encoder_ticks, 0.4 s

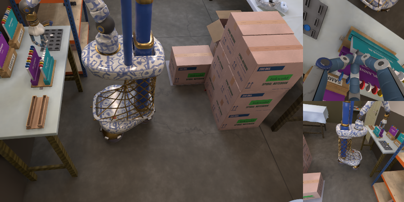R joints 30 21 32 116 -15 48 -79, 454 -18 932, -1 -1 -100, -1 100 -1, 0, tips 0 -8 145, 5 6 144, -5 6 144. Torso joints 514. Base. Camera -22 1178 1915, -12 -58 -80, -99 12 6
2386,2285,2414,3369,1872,2592,1149,0,0,-8,145,5,6,144,-5,6,144,514,0,0,2048

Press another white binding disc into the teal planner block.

2388,2279,2416,3369,1875,2595,1146,38,0,21,123,-27,-16,112,26,-14,112,513,0,0,2048
